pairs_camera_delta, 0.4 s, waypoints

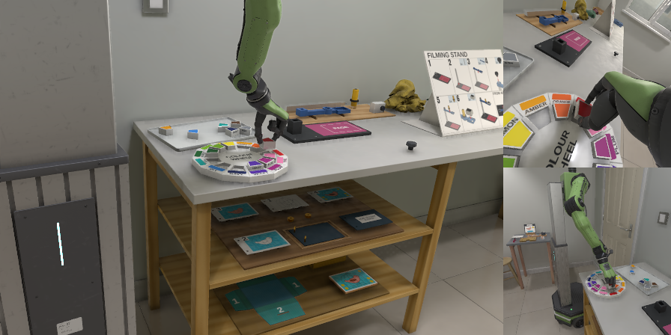R 46 -82 1314, -14 87 47, 88 -11 46, 18, tips 15 23 124, 16 68 125, 6 45 62, -10 43 56. Base. Camera 488, 6 -92 -38

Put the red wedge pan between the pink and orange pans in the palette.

position x=-1 y=+9 z=+4 rotation rx=+0.3 ry=+1.1 rz=+0.9 grip=-15 thumb thumb_x=+2 thumb_y=+15 thumb_z=-3 index index_x=+2 index_y=-13 index_z=-4 middle middle_x=+0 middle_y=+0 middle_z=+0 ring ring_x=+0 ring_y=+0 ring_z=+0
